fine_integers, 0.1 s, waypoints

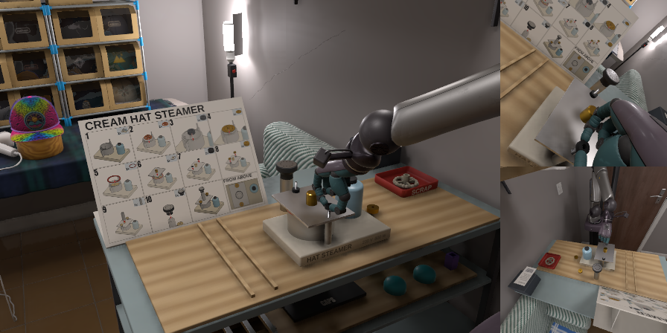R 479 124 120, 4 -1 -100, 99 -10 4, 6, tips 18 30 107, 19 57 109, 6 45 63, -10 42 56, -22 42 51. Base. Camera -161 690 586, 79 -47 -40, -52 -85 -2
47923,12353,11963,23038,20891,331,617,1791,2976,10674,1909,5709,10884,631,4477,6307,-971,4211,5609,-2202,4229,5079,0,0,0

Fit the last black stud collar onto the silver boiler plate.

47940,12363,10970,23122,20937,362,0,1784,3190,10439,1998,5197,10549,632,4479,6298,-980,4228,5598,-2145,4151,5144,52,0,0
